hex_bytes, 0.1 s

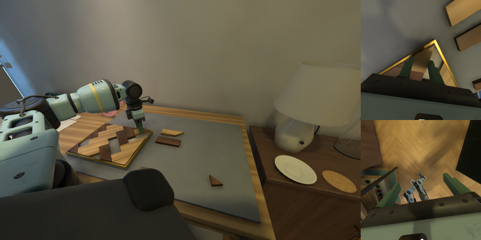R 364 300 -325, 1 100 0, 0 0 -100, 110. L -208 394 541, 0 100 0, 50 0 -87, 38. Base. Head 55 32. Camera 447, 0 53 85, 100 0 0

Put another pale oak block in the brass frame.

800800800800800800000801800807800800800BEA800800800800800
